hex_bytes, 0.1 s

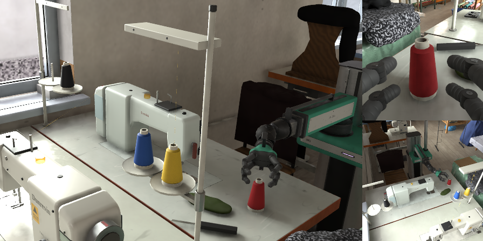R 278 655 1198, -23 21 -95, -97 0 24, 55, tips 18 -36 147, 18 35 147, -18 36 147, -18 -35 146. Camera 735, 2 37 93, 100 -4 0

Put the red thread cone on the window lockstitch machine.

81D7FE8848008008008F1800800800800800800800800800800800800
